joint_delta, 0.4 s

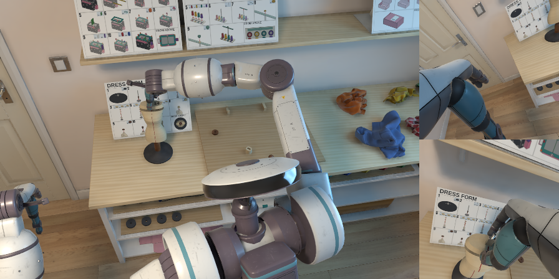R joints 147 14 -112 84 77 -72 106, 873 83 1142, 13 18 -97, 88 -48 2, 22, tips 22 28 153, 22 86 155, 9 55 79. L joints 27 60 46 120 71 -103 7, 503 596 1106, 0 0 -100, -100 0 0, 119, tips 22 14 152, 30 -130 154, 6 -130 154. Torso joints 410. Base. Camera -305 301 2150, 63 -27 -73, -38 -92 1

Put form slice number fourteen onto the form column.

R496500494505495506508485t499513498i502486497m500501499 L500501500500500500500500 B500500500
